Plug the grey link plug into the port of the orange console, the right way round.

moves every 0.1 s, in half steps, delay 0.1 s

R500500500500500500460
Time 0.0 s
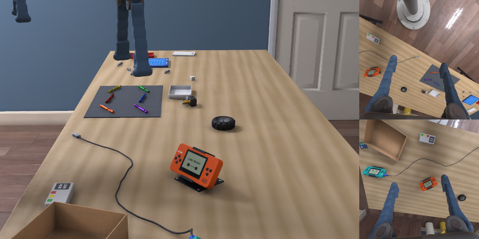C520 R478555473500600500464500593124e444477398 L402543557500600500463500593124e336480608

R498506504508496501460 L493498504
R495516510520490502460 L479496510
R490528522532482504460 L459492519
R483540535541474505460 L438488526
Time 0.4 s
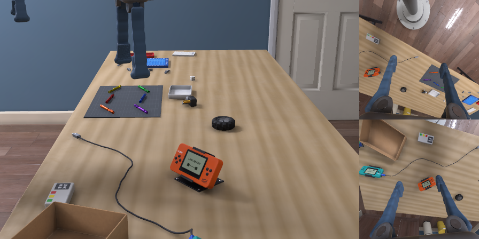C520 R478556474499600506461495592081e444480396 L400543558500600500463500593124e335480609

R477548556544466505460e505650456 L434486530
R471552574544458502461e509634477 L440488528
R464556588541452496500e508596494 L457490521
R459558597542446491500
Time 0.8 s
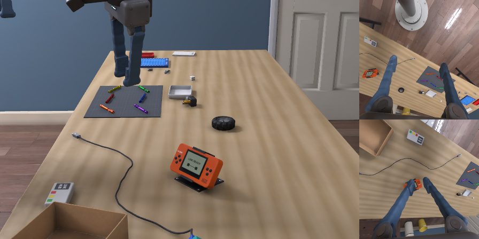C520 R475563482494596528445473579024e444502388 L391541562501600500463501593124e326480614

R450560605542444485500
R447560613544442481500 L497500500
R439560620542438478500
R436560625539436475500
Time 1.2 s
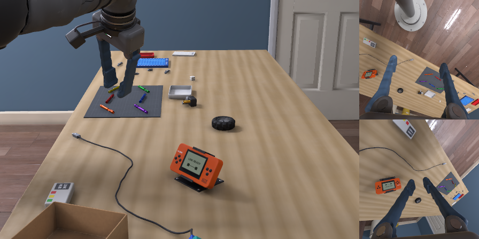C520 R467573498489588546422463551024e446516389 L389540563500600500463500593124e323479615

R430562630532436473500
R426562633524434472500
R423564636514434470500
R425562637504432471500
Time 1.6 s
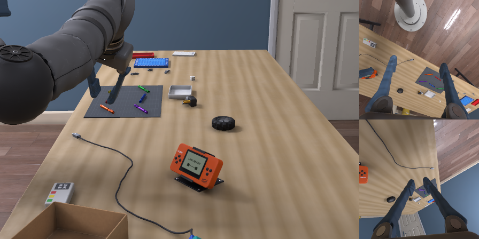C520 R456583518482581555406469514024e448542400 L388540563500600500463500593124e323479615

R425562637493430467500
R426560633483430467500e524570702
R428560626475432464500
R432560618468434462500
